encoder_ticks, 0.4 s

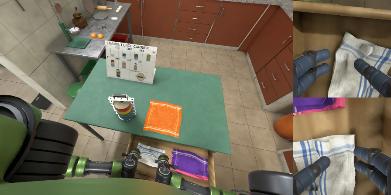R joints -83 -33 112 -41 -78 -88, 170 -67 760, 0 -1 -100, -100 0 0, 34, tips 0 -26 146, 12 25 147, -12 25 147. L joints -80 -38 114 -42 -73 -88, 172 102 761, 0 0 -100, 100 0 0, 34, tips 0 26 146, 12 -25 147, -12 -25 146. Torso joints 679. Base. Camera 98 14 1670, 52 11 -85, 21 -98 0
1105,1674,3321,1583,1166,1043,34,0,-26,146,12,25,147,-12,25,147,1134,1612,3349,1575,1217,1043,34,0,26,146,12,-25,147,-12,-25,146,679,0,0,2048

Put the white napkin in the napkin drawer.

1173,1675,3340,1586,1195,977,34,0,-26,145,12,25,146,-12,24,147,1223,1613,3368,1581,1260,961,34,0,26,146,12,-25,147,-12,-24,146,679,0,0,2048
